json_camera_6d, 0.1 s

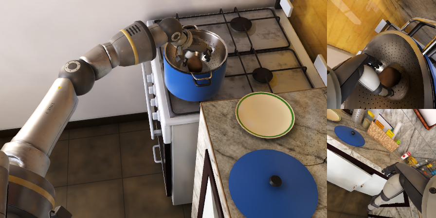R -70 298 594, 3 61 79, 99 8 -10, 81, tips 13 -10 103, 18 89 104, 3 90 105, -11 90 102, -24 88 86. L 111 -164 1212, -3 47 88, -95 25 -17, 69, tips 13 1 104, 18 -82 106, 3 -81 105, -10 -81 102, -23 -81 89. Camera 1761, -3 -61 -79
{"right": {"position": [-0.070, 0.298, 0.594], "rotation": [0.119, -0.787, 0.606, 0.993, 0.076, -0.095], "gripper": 0.081, "thumb": [0.013, -0.010, 0.103], "index": [0.018, 0.089, 0.104], "middle": [0.003, 0.090, 0.105], "ring": [-0.011, 0.090, 0.102], "little": [-0.024, 0.088, 0.086]}, "left": {"position": [0.111, -0.164, 1.212], "rotation": [0.302, 0.844, -0.443, -0.953, 0.254, -0.166], "gripper": 0.069, "thumb": [0.013, 0.001, 0.104], "index": [0.018, -0.082, 0.106], "middle": [0.003, -0.081, 0.105], "ring": [-0.010, -0.081, 0.102], "little": [-0.023, -0.081, 0.089]}}

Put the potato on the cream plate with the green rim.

{"right": {"position": [-0.070, 0.298, 0.594], "rotation": [0.119, -0.787, 0.606, 0.993, 0.076, -0.096], "gripper": 0.081, "thumb": [0.013, -0.010, 0.103], "index": [0.018, 0.089, 0.104], "middle": [0.003, 0.090, 0.105], "ring": [-0.011, 0.090, 0.102], "little": [-0.024, 0.088, 0.086]}, "left": {"position": [0.111, -0.153, 1.226], "rotation": [0.302, 0.844, -0.444, -0.953, 0.254, -0.165], "gripper": 0.060, "thumb": [0.013, -0.005, 0.104], "index": [0.018, -0.078, 0.106], "middle": [0.003, -0.076, 0.105], "ring": [-0.010, -0.076, 0.102], "little": [-0.023, -0.079, 0.090]}}
